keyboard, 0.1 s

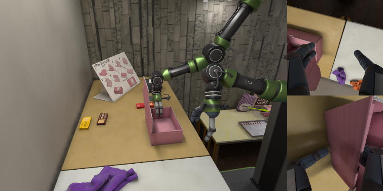R 66 628 1001, 4 79 -61, 10 -61 -78, 32, tips 0 -24 129, 12 25 131, -12 26 131. L 226 491 687, -22 97 13, 20 17 -96, 100, tips 0 59 145, 12 -58 147, -12 -58 147. Base. Camera 643, -2 43 90, 100 4 0

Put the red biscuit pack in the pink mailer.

R> r1 z9 L> a1 s1
